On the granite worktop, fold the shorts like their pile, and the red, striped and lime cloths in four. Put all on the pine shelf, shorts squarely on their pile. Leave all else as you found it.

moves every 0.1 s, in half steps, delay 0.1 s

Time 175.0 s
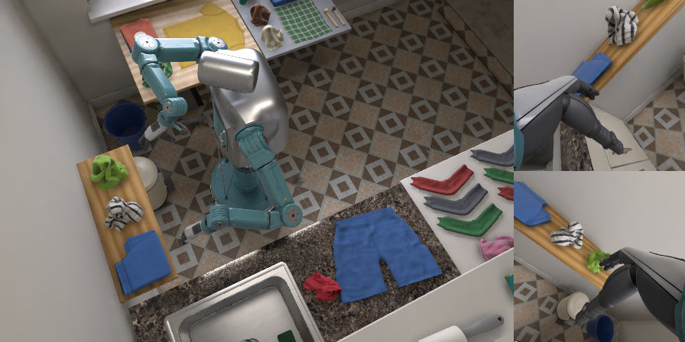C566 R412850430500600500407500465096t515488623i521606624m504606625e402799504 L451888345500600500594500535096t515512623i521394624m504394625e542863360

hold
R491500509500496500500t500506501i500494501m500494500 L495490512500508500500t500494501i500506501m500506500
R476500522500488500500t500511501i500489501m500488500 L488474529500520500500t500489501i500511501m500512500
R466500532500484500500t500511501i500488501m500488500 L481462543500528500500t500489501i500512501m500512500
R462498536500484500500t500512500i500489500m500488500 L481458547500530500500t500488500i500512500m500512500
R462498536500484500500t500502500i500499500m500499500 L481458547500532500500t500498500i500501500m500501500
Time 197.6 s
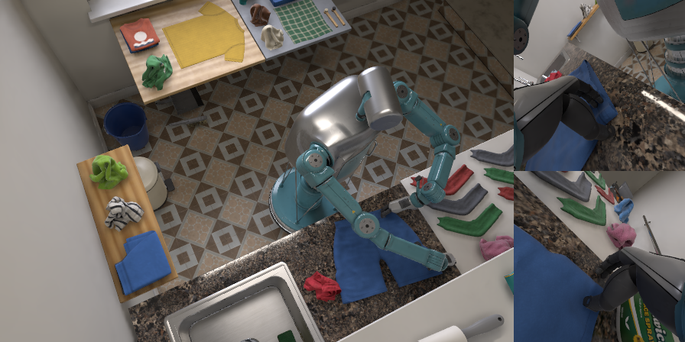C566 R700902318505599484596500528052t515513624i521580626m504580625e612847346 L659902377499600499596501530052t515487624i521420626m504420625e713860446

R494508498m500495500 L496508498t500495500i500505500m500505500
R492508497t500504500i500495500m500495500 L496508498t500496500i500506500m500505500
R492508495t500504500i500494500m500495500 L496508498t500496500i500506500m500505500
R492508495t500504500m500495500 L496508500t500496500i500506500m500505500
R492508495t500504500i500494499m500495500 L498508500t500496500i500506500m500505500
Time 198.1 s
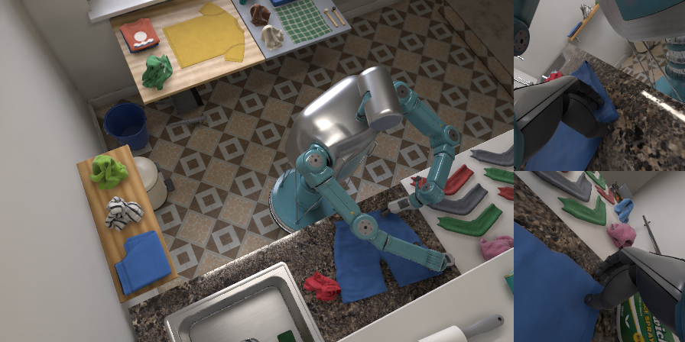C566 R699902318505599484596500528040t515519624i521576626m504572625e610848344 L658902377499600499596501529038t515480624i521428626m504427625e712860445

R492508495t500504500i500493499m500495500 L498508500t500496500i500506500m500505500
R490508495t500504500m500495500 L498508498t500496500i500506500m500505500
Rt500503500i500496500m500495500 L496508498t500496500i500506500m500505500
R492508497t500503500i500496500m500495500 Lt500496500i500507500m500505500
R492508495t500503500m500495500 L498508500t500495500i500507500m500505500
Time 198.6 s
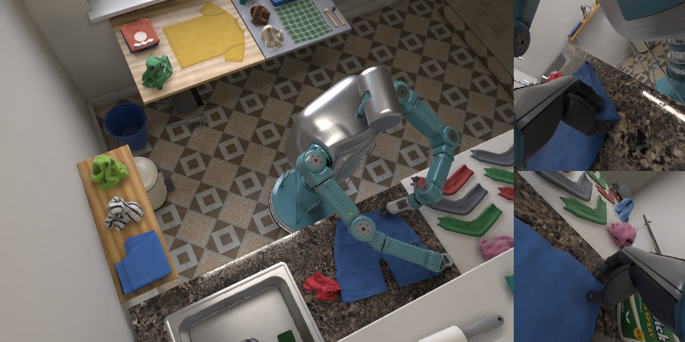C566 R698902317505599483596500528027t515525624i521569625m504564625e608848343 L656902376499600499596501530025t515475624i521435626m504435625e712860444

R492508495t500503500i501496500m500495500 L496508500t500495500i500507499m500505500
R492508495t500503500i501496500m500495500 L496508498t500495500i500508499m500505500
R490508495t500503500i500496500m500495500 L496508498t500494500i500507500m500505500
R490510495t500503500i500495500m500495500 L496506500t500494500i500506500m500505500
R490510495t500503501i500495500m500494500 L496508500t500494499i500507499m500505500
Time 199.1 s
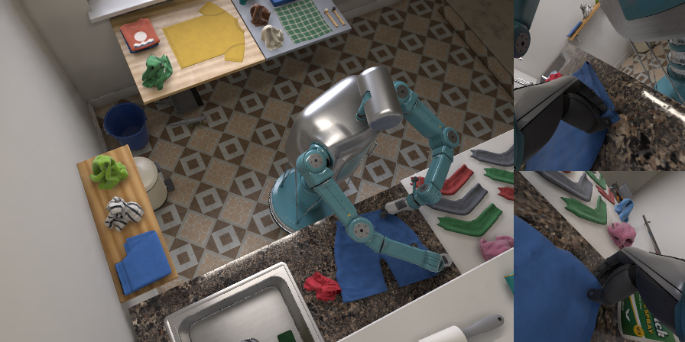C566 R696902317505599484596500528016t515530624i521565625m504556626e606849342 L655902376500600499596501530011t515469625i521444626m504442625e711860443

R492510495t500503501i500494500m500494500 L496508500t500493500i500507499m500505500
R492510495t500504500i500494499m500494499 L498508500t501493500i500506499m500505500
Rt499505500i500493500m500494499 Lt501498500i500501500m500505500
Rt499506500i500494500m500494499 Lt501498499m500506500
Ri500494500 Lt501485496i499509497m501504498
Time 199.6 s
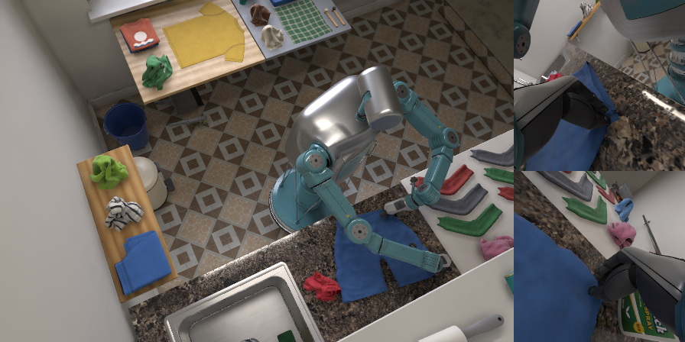C566 R696902317505599484596500528006t516534625i521558626m504551627e605849341 L654902375500600499596500530004t515468626i521449626m504448626e711860442

R496510498t500502499i500492499 Lt504466486i498521490m501509494
Ri500492499 Lt507452474i497530483m501514491
Ri500493498 Lt508448468i496534479m501516489
Rt500512497i499493497m501494496 Lm501516490
Rt503530488i498483491m501488493
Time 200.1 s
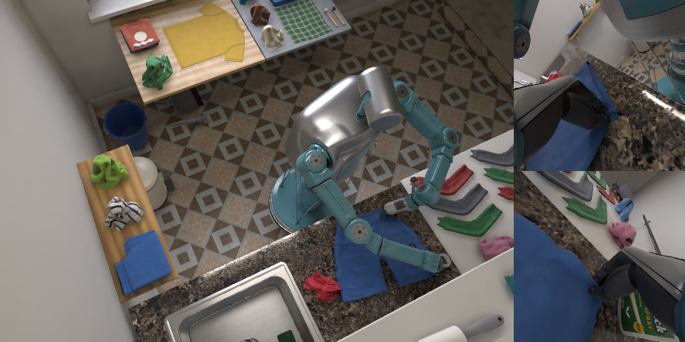C566 R695902317505598483596500528001t516534625i522551626m504549627e605849341 L654902375500600499596500530001t515465625i521450626m505450625e711860442

Rt506545475i497473484m502483489
R498508498t507547471i497469481m501481488
hold
R500502498 L500504502
R500492500t506547471i496468481 L502494502
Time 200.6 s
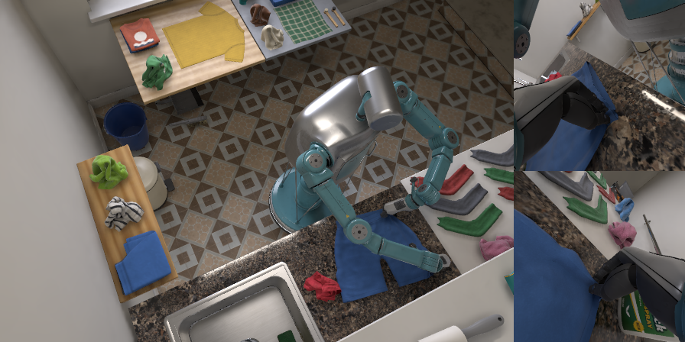C566 R695902316505598483596500528000t516537624i521552626m504547626e605849341 L654902375500600499596500530001t515465625i521450626m504450625e711860442

R502482500 L502486502
R502474500t505545473i496469482m502485490 L502482500
R504470500t504538479i496473485m502488492 L502480500
R502472500t502532485i497477489m501490494 L504478500
R502474500t501525490i497482492m501493496 L504478502
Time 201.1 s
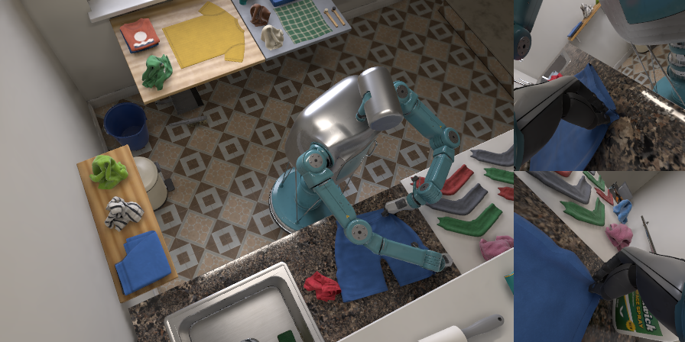C566 R696897316505599483596500528000t517538624i522552626m504546625e605846340 L655898376500600500596500530001t515465625i521449626m504450625e712858442

R502472500t501524490 L502480502
R502478500i497483492 L500484500502500500500
R502490500 L500492500
hold
hold
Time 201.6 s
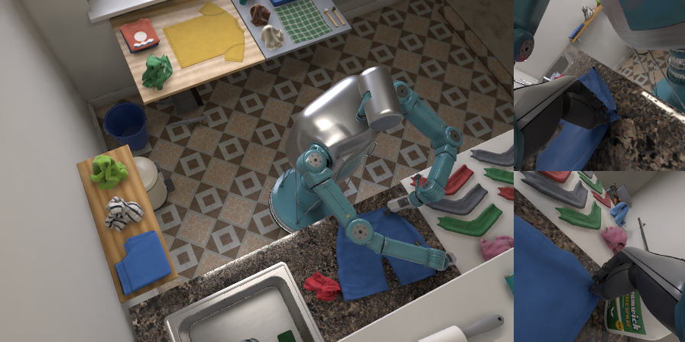C566 R696892316504599483596500528000t516538624i520553626m505546625e605844340 L655894376500600500596500530001t515465625i521449626m504450625e712856441

Ri500482492
hold
R500500500 L500500500
hold
hold
R492490497500500498500 L496496498
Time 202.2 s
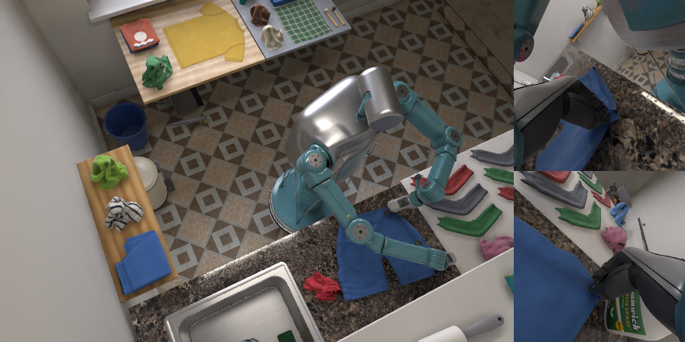C566 R696892316504599483596500528000t518538624i522552626m505546625e605844339 L655894376500600501596500530001t515465625i521449626m504450625e712856441

R486478497500500496500 L492492497
R482472495502500496500 L488490497500500498500
R482472495502500496500 L486492497
R484472495502500496500 L488492497500500498500
R482472495502498496500 L488492495
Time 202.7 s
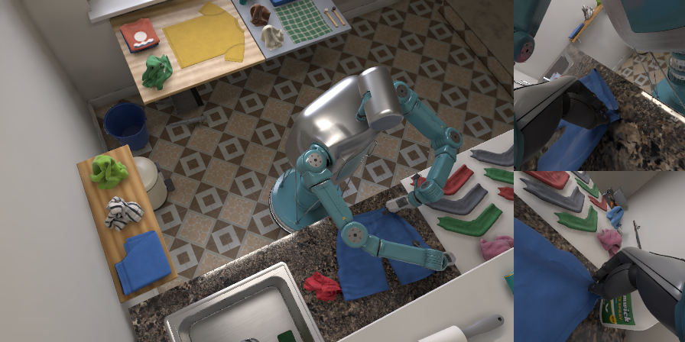C566 R692885315508598484596497528000t518538624i522552626m505546625e598844335 L653892375501600501595499530001t515465625i521449626m504450625e711855439

R480470495502498496500 L488488495500500496500
R476468492502500496500 L488486495
R476466492504500496500 L486484497
R476466492504500496500 L488486497500500498500
R474468492504500496500 L486486497500500496500
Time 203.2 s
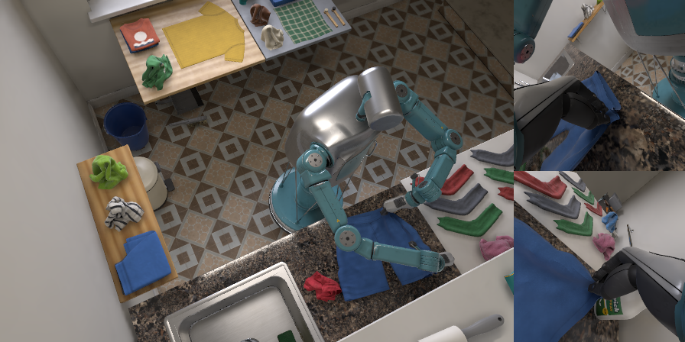C566 R687877314512598487596492528000t518538624i522552626m505546625e592842332 L650889374503600501595496530001t515465625i521450626m504450625e710853436

R472470492504498494500e465490486 L484486495500500496500
R469472490 L484488495
R469474490502500496500 L486488495502500498500
R468476492504500494500 L484488497502500496500
R467478490504500494500 L482490497
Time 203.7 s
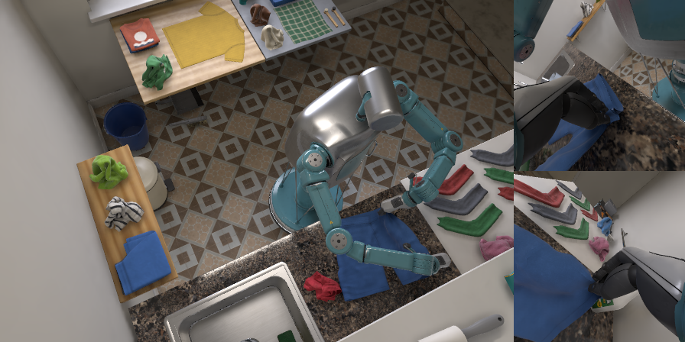C566 R680870312516598489595488529000t518538624i522552626m505546625e585840329 L646886373506600502595494530001t515465625i521450626m504450625e708851433

R465478488504500496500 L480490495500500498500
R465478490502498496500 L480490495500500498500
R463480489502498496500 L482492495500500496500
R461482489504500494500 L482494495
R461484487504500494500 L480492495502500496500
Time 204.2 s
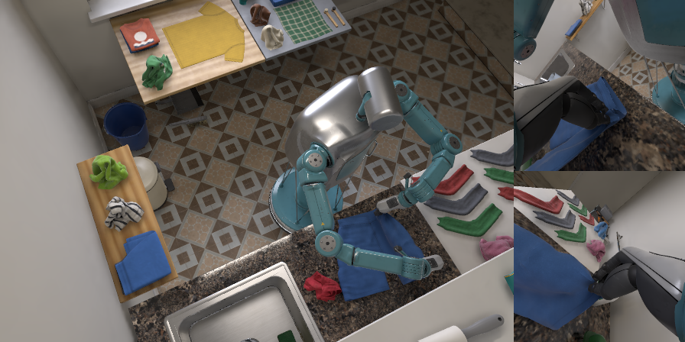C566 R670864309520598493594482529000t518538624i522552626m505546625e574841326 L641883372509600502595491530001t515465625i521450626m504450625e705848428

R463486487 L480492495
R461488487502500496500 L480494495500500498500
R459490487504500494500 L480496495500500498500
R459492487504498494500 L478496495500500496500
R459494487504498496500 L478498493
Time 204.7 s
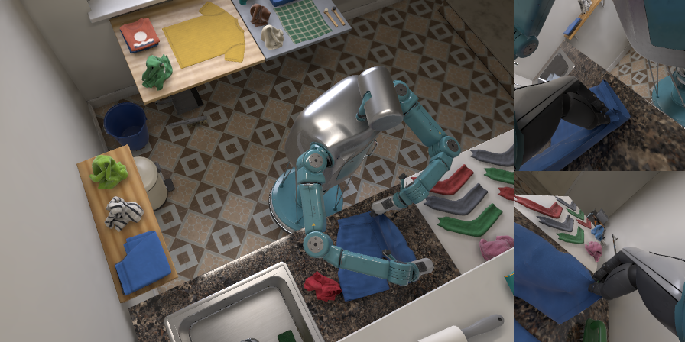C566 R661862306525597495593478528000t518538624i522552626m505546625e566841325 L637882370511599503595488529001t515465625i521450626m504450625e702847425

R459496487504500496500 L480500493500500498500t508448468m501517490
R459498487502500496500 L480500495502500496500
R459500487502500496500e462498501 L478500495
R459500487504498496500 L478500495i495535478m501518489
R459502487504500494500 L480502495500500498500
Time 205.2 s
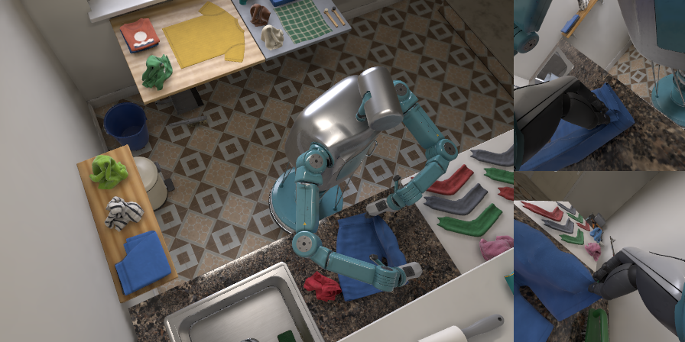C566 R649861303529596499592473528000t518538624i522552626m505546625e554842326 L631881368514599504594485529000t515465625i521450626m504450626e697845420

R459506487504500494500 L480504495500500496500e485488487
R459508487 L480504495e485482485
R459510487502498496500t501528487i497480490m500491494 L480504495500500496500e487482487
R463512487502498494500t500524490i497483492m500493495 L482506495e487484487
R463514487504500494500t501528487i497479490m500491495 L480506495502500498500e485482487
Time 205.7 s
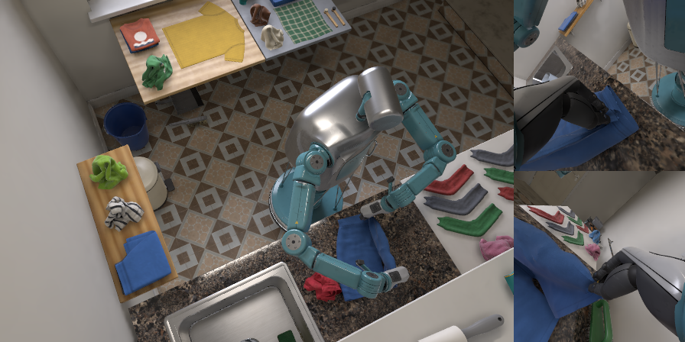C566 R640863300532595501591469528000t518538624i522552626m505546625e547844327 L626882367517598505594482529000t515465625i521450626m504450626e694842417

R463514487504500496500t502533484i496477489m500490494 L480508495502500498500e487482489
R463516487504500496500t501532484i495478489 L482508497500502496500e485484489
R463520487502500496500i496477488 L484508495e485486489
R465522488502500494500t503536481i497474486m500488493 L484510495500500498500e485486489
R467522490504498494500t504540477i496471484m501487492 L484512495502500498500
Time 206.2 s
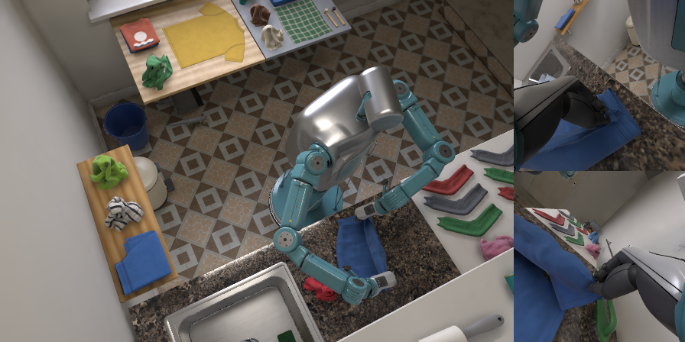C566 R629868297537593504589463527000t517538624i522552626m505546625e538846330 L621885365520598505594480528000t515465625i521450626m504450626e689837414

R469522490t505544472i496468481m501485490 L484512497502500496500
R469524490502500496500t506545471i496467480 L484512497
R471528490502500496500 L486512497500500496500
R473530490504500494500 L486514497
R475530490 L486514497500500498500
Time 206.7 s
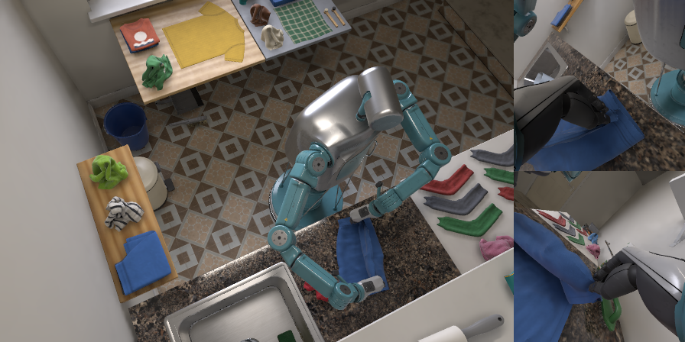C566 R622874295541591507587459526000t517539624i521552626m504545624e534848332 L618888364523597506593477528000t515465625i521450626m504450626e685837411

R474532492502500496500 L488514497500500498500
R476532492502498494500 L488514497502500496500
R478534493504498494500 L490516497
R480534493504500496500 L490518497500500496500
R484534495502500496500 L492518497
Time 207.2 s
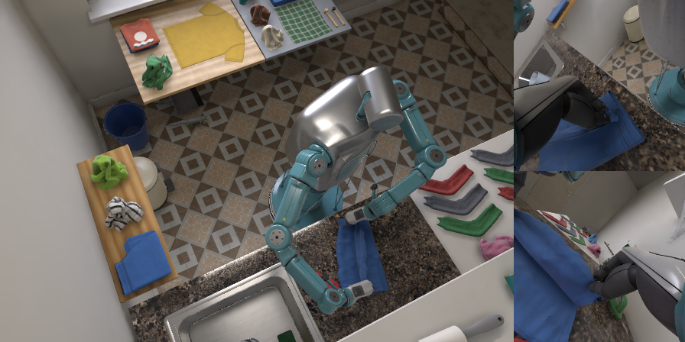C566 R616882293545589510585454526000t517539624i521552626m504545624e532851334 L615891364525597507593474527000t515465625i521450626m504450626e681838410

R486536495502500496500 L494516500500500498500e488514497
R486538495504498494500 L494516500502500498500e488516497
R488534495 L494516500502500496500
R492522497502500498500 L496512500
hold
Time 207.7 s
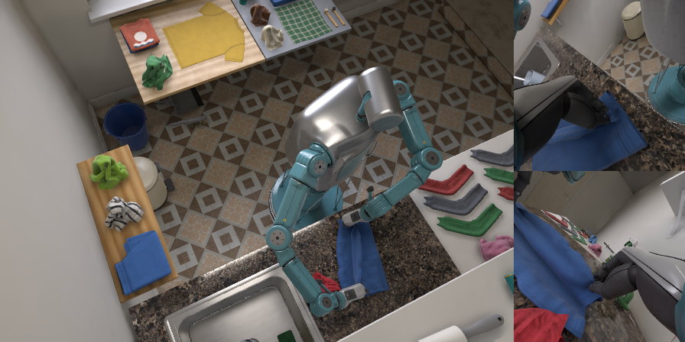C566 R613891292548587513583450525000t517539624i521552626m504545624e533855335 L613896363527596508592471527000t515465625i521450626m504450626e678841409

hold
hold
hold
R494508498 L498504500
R490516495 L494508500
R486520493 L492512499500498498500
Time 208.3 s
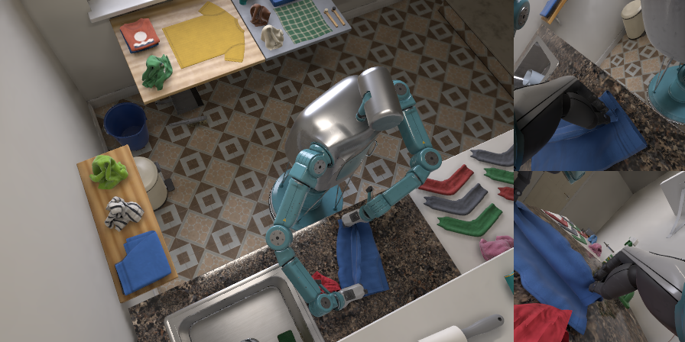C566 R612892292548587512583450525000t517539624i521552626m504545624e532855335 L613896363528596508592471527000t515465625i521450626m504450626e678841409

R486520493 L492512499
R486520493502498500500 L492512499502500498500
R486518493 L494512500
R488518493 L494512500
R488518493500500500500e504498498 L494510500500500498500
